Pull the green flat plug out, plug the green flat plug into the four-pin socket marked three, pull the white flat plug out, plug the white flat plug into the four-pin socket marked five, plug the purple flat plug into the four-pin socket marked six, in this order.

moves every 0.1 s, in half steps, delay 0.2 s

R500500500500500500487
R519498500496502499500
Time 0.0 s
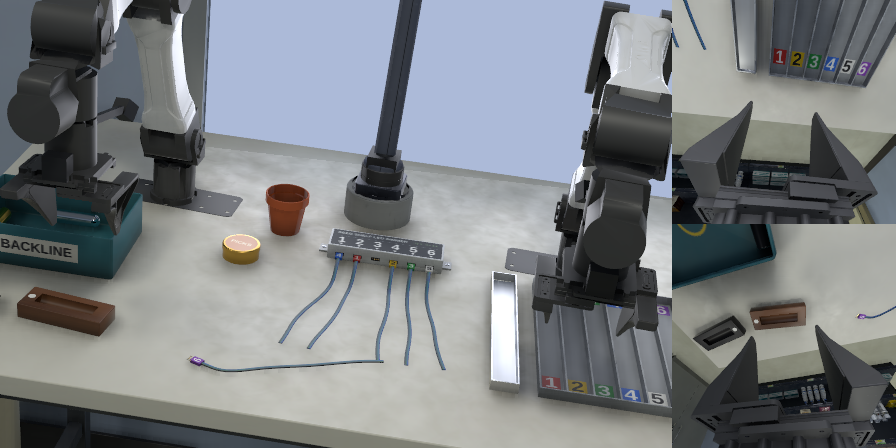C527 R437660546502600502598499479075 L580661515499600501598501480075

R549496499490504497484
R586496507487506494500
R626498520487504494487
R652496530488502492500
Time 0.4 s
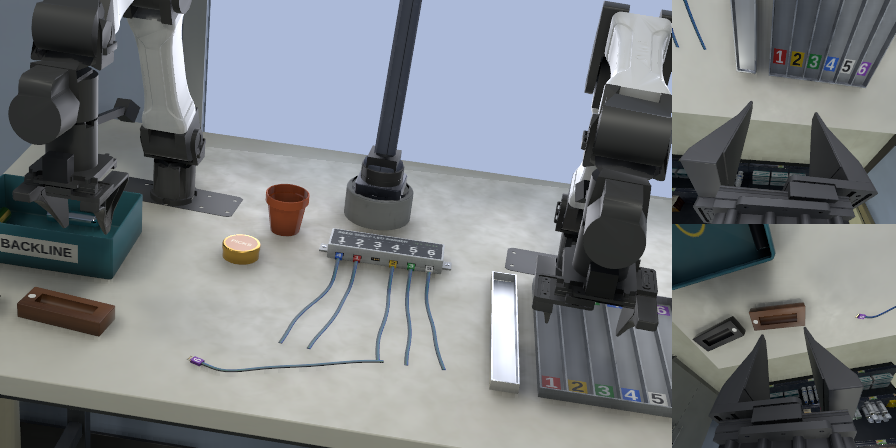C527 R438661546502600502598498478048 L580661515499600501598501480075

R662496538488502492487
R661500542490504491500
R658504545
R655504546494508492500
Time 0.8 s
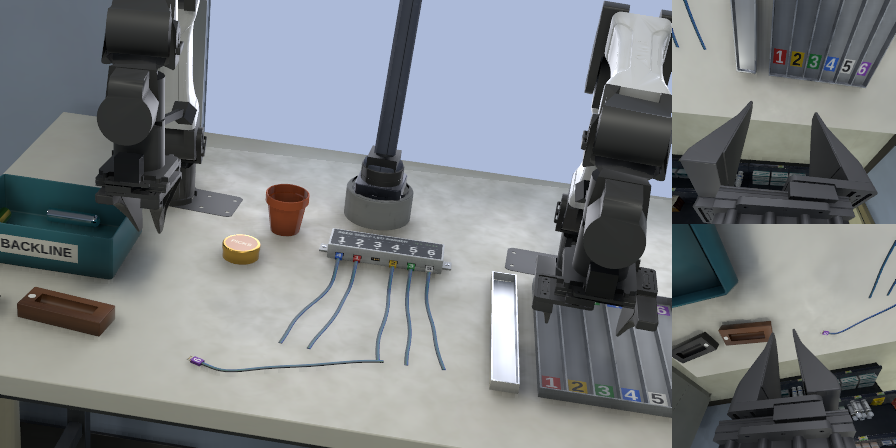C527 R458661551504600499598496483022 L580661515499600501598501480075

R655504546495508490500
R657506542
R661512535497510491500
R663514534499510491500
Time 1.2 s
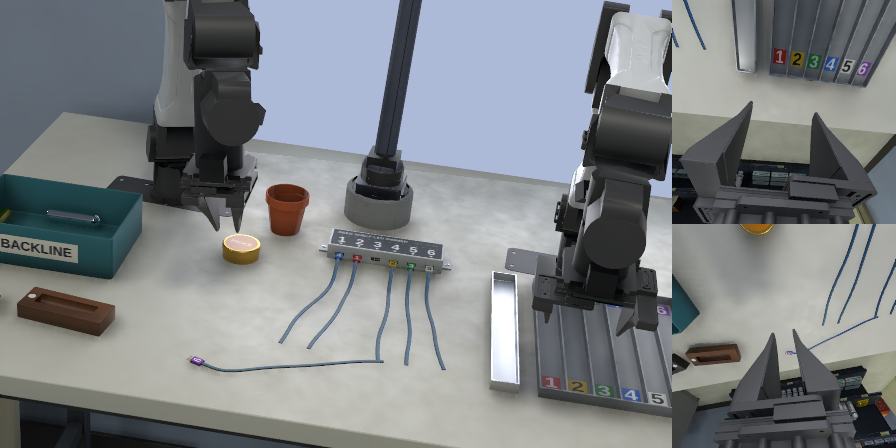C527 R479663558505600499599494485022 L580661515499600501598501480075

R666518539501510492500
R665522541502508492500
R667524537
R669522538501508492500
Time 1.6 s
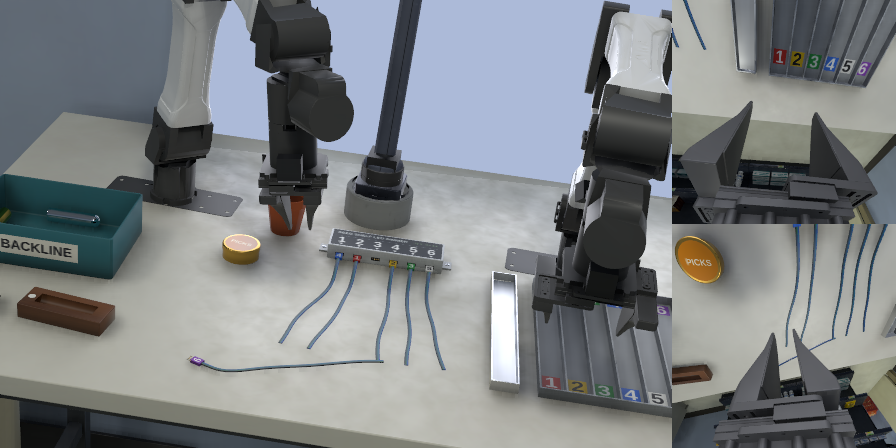C527 R500665566507600499599493487022 L580661515499600501598501480075

R669524538499508489500
R660530539501508490500
R647534539502508492500
R630536534502506492500
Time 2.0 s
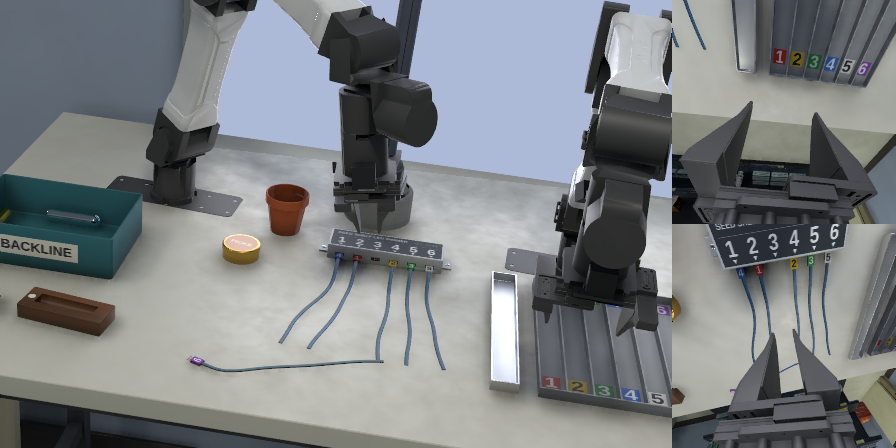C527 R521668573509600499599491489022 L580661515499600501598501480075

R613532528502504492500
R592526521
R575520516502502494500
R556514510
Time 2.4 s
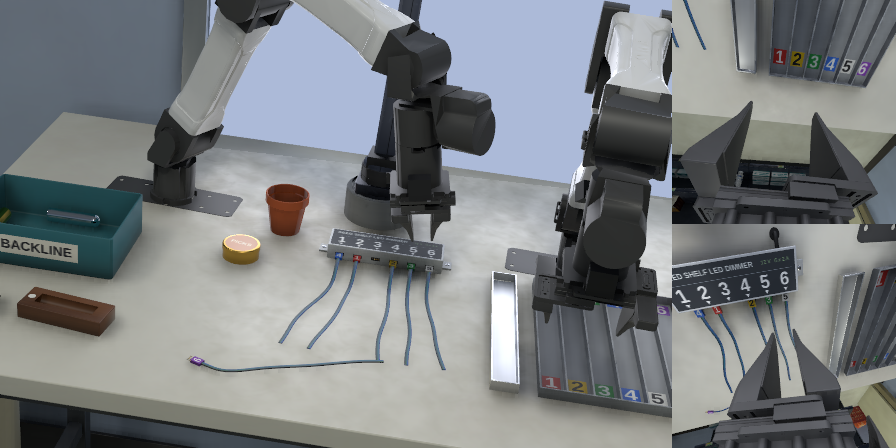C527 R538673578510600500599490489022 L580661515499600501598501480075

R541508505
hold
hold
hold
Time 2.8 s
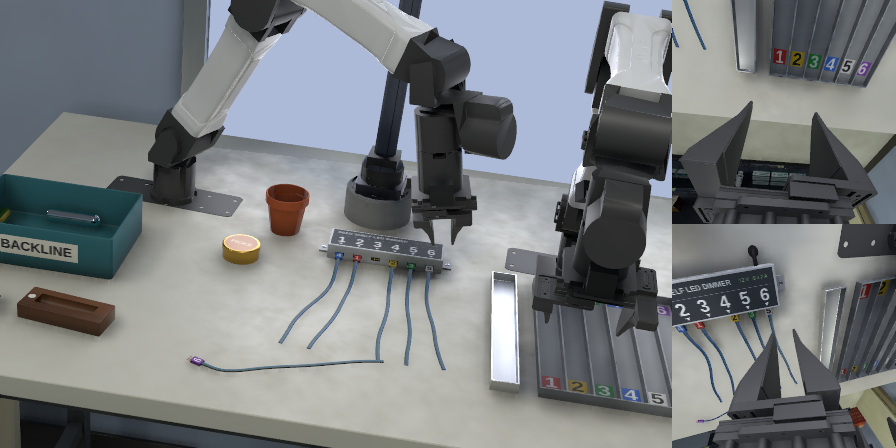C527 R544674580511599500599489489022 L580661515499600501598501480075

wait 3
R489518501506506508500
R466532502509510518500
R453542504511512525500
R444550511514512528500
R439556514515512530500
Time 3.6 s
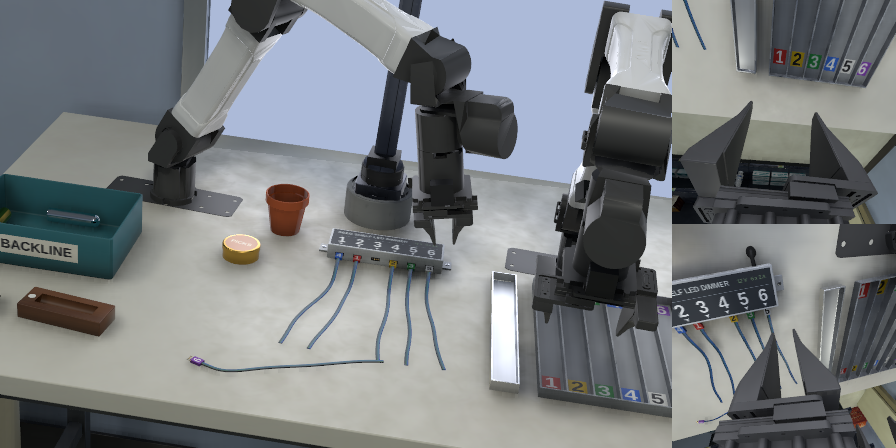C527 R544674579510599500599490488022 L580661515499600501598501480075

R438558516515512532500
R444556516514510530500
R455552515513510525500
R468552515511508518500
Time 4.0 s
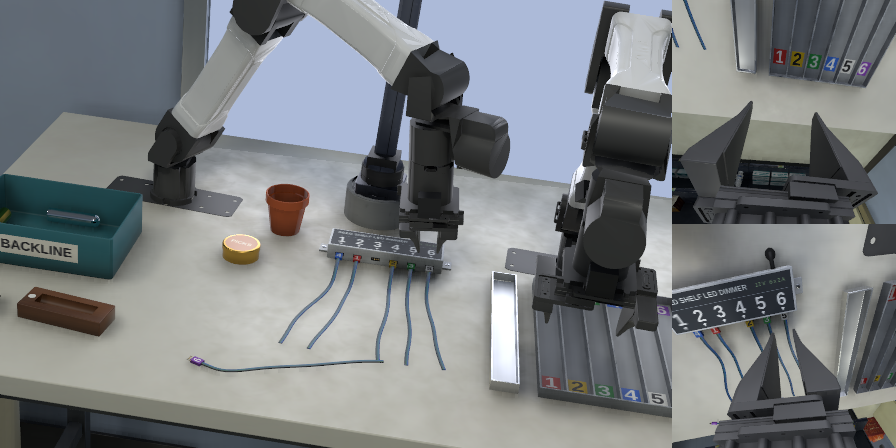C527 R538679581501600505599499484022 L580661515499600501598501480075

R481550513511508510500
R487548513512508508500
R492546510
R496542507510506503500
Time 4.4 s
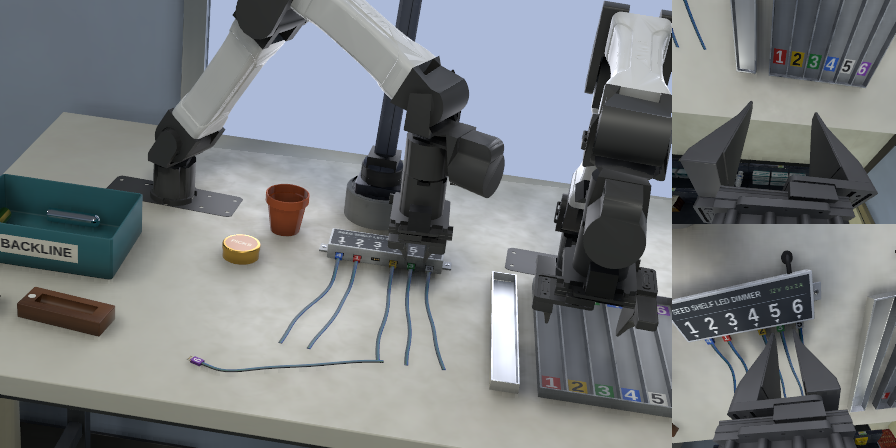C527 R535683583495599509598506483022 L580661515499600501598501480075

R496536507
hold
R496526505
hold
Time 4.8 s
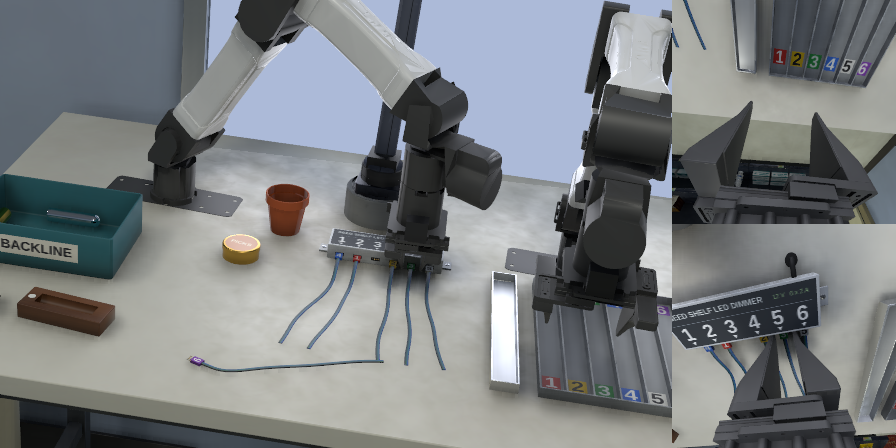C527 R534686584494599510598508482022 L580661515499600501598501480075

hold
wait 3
R499508502504502501478
R503498499500500500500
R505496497499500497500
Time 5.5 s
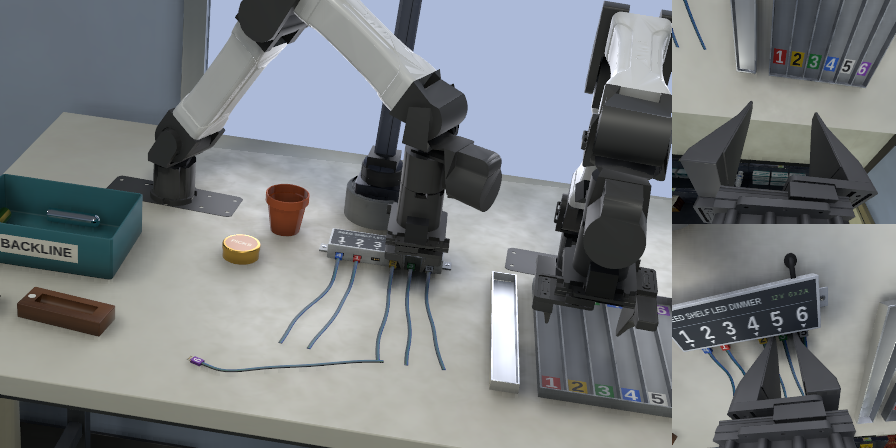C527 R535687584495599510598507482021 L580661515499600501598501480075

R505496497499500497500
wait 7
R504502461488502498500
R502508429477502499500
R501510399466504500500
R498510375458506499500
R496510375458506499500
R496510383462506500500
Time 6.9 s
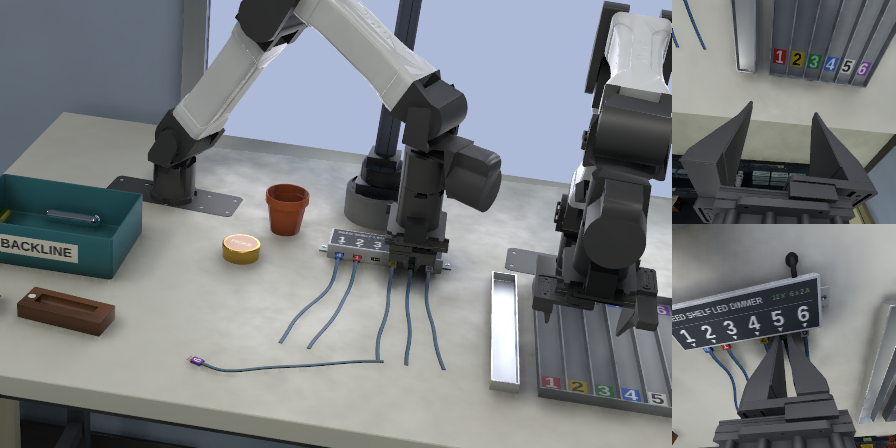C527 R535687583495599510598507482009 L580661515499600501598501480075

R497508432481502500500
R499506502505494504500
R501506549523490505500
R499506567532490506500
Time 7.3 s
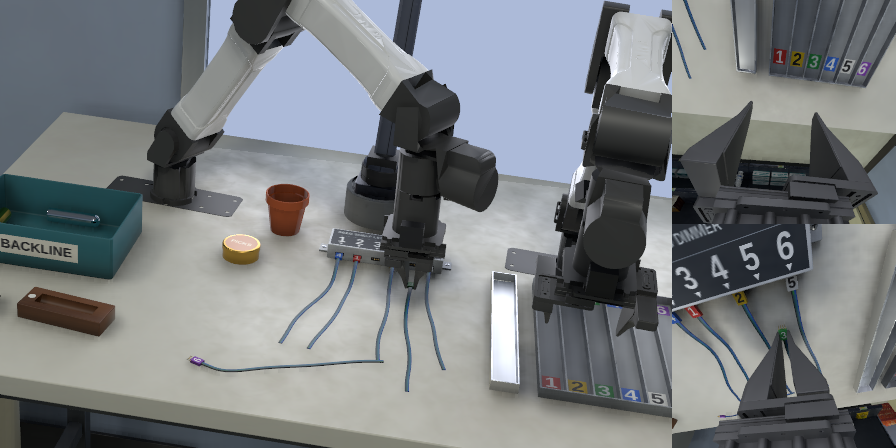C527 R534686570496600496597503478009 L580661515499600501598501480075

R502506566532490504500
R504504552
hold
hold
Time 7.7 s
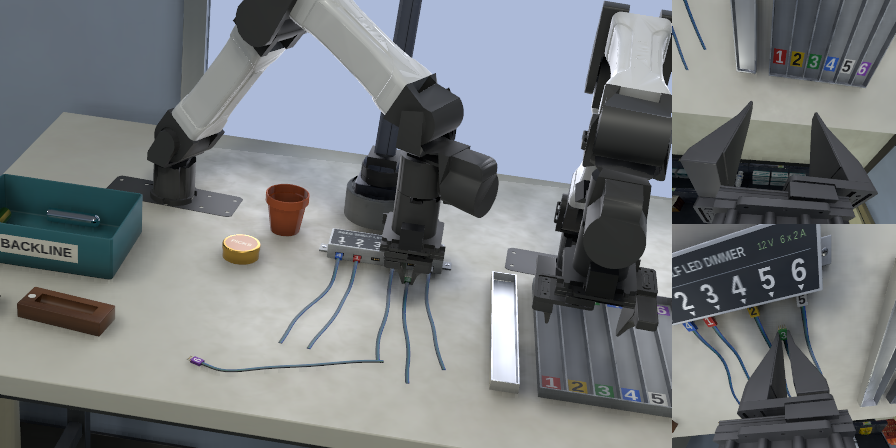C527 R533687576493600505598508481009 L580661515499600501598501480075

hold
R506500508504496499500
R501474498499496496500
R494448492496496494500
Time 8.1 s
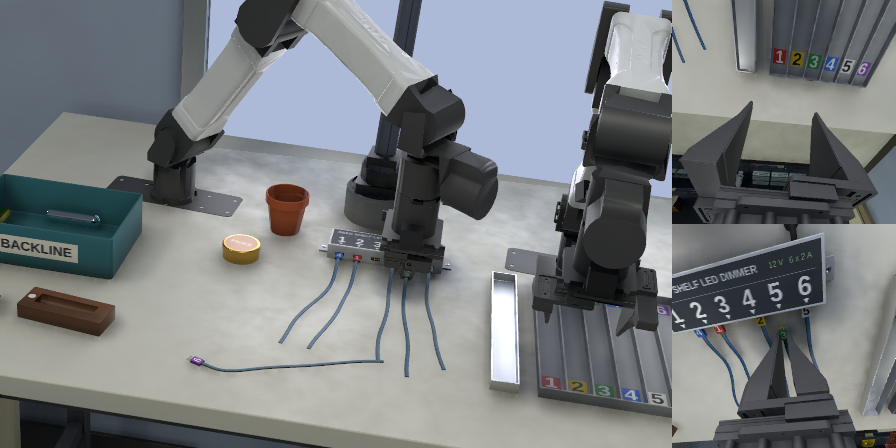C527 R533687579493599509598509482009 L580661515499600501598501480075

R482440496497496491500
R473438506499498489500
R468446508499498485500
R460468512498498487500
R458498518501498490500
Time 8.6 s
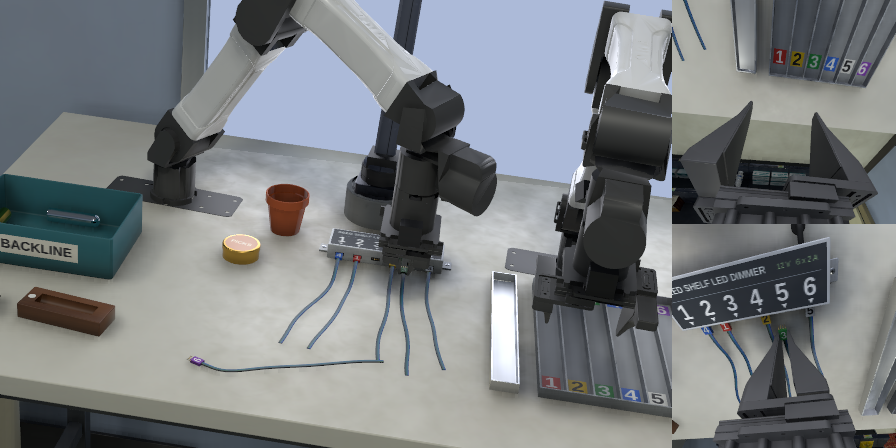C527 R531684579493599509598508483009 L580661515499600501598501480075

R465516518502498492500
R476522515
R484518512501498492500
R490508505499500491500
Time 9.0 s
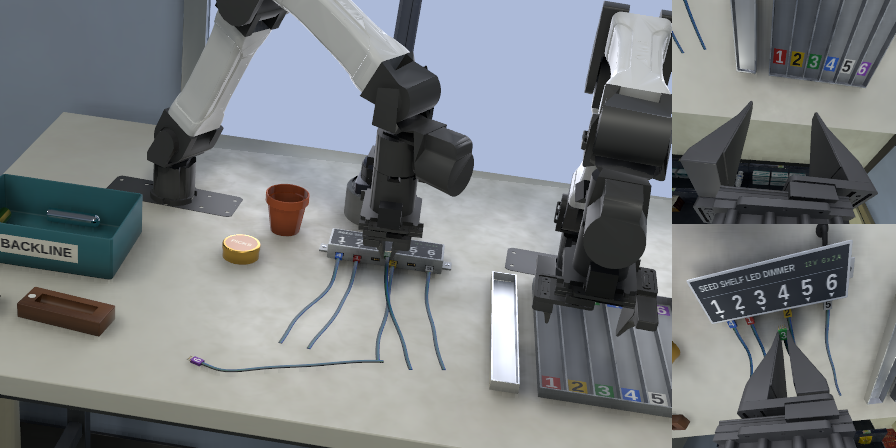C527 R525682581495599510598506483009 L580661515499600501598501480075

R493502502
hold
hold
hold
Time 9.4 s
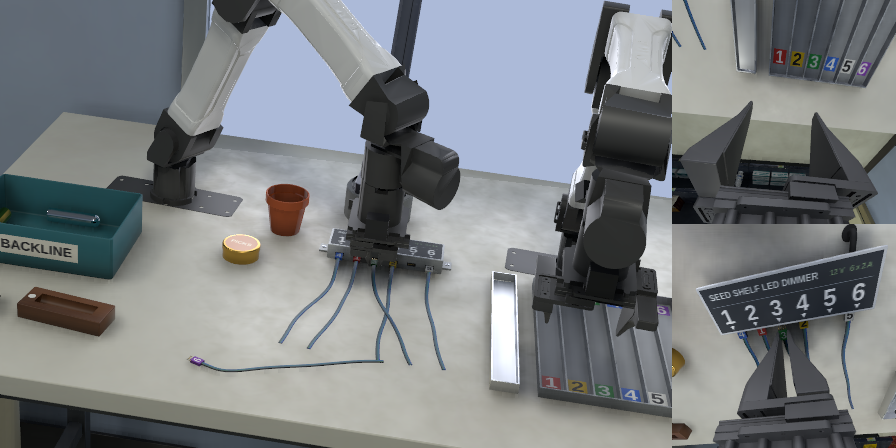C527 R522686583495599511598507483009 L580661515499600501598501480075

hold
hold
hold
hold
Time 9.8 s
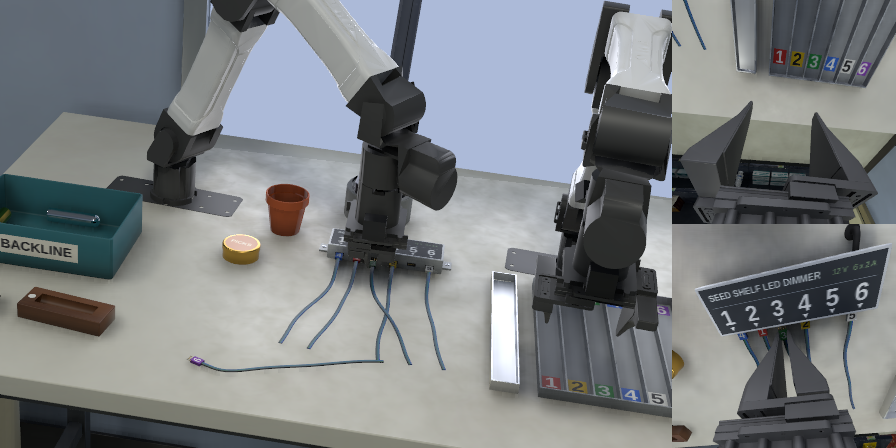C527 R521686583495599511598506483009 L580661515499600501598501480075

R501492498499498496500
R503496499499494497500
R506496506499492497500
R512496516501488498500
R514494530504488499500
R510492541511488499500
R506486554518494502500
R499478569529502501500
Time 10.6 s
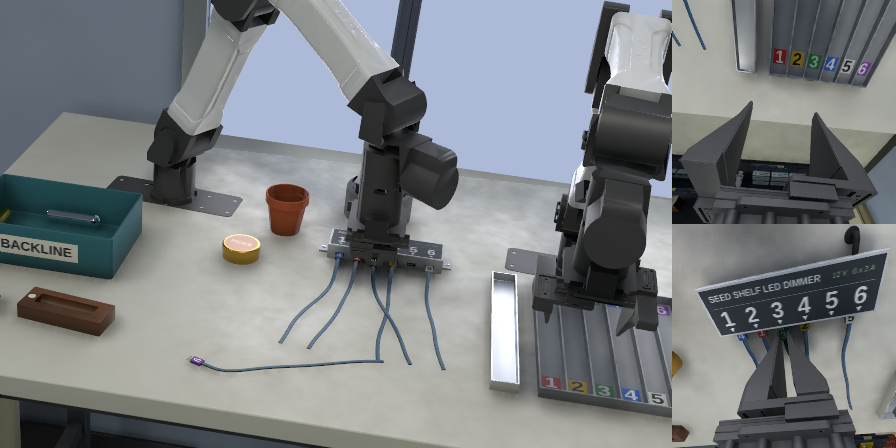C527 R522686584495599510599507486009 L580661515499600501598501480075

R493472586537508503500
R489464606547512505500
R488454641559510506500
R486446672571506508500
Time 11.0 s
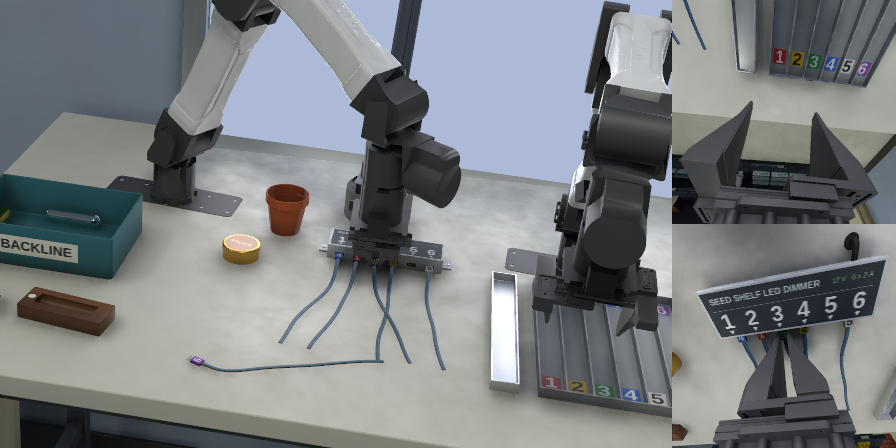C527 R521686585493599511599508486009 L580661515499600501598501480075

R489444677573504507500
hold
hold
R491444665
